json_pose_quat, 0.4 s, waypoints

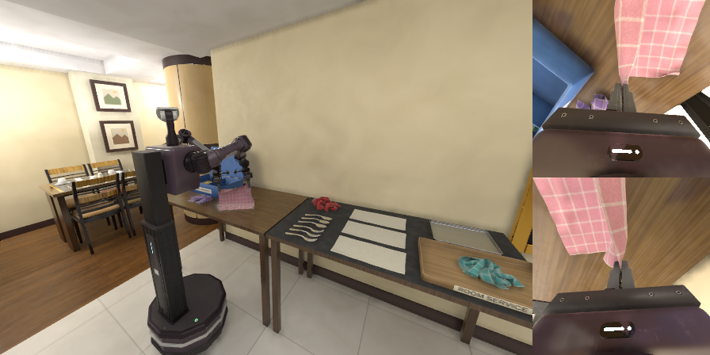R 613 -112 146, 20 -4 -98, 80 59 14, 2. L 465 89 126, 13 5 -99, -80 -59 -13, 3. Base. Camera -634 -1132 656, 80 54 -26, 56 -83 -3
{"right": {"position": [0.613, -0.112, 0.146], "rotation": [0.100, 0.452, 0.886, 0.027], "gripper": 0.002}, "left": {"position": [0.465, 0.089, 0.126], "rotation": [0.053, -0.890, 0.450, -0.045], "gripper": 0.003}, "base": [0.000, 0.000, 0.000]}

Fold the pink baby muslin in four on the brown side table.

{"right": {"position": [0.614, -0.112, 0.147], "rotation": [0.099, 0.451, 0.886, 0.028], "gripper": 0.000}, "left": {"gripper": 0.005}}
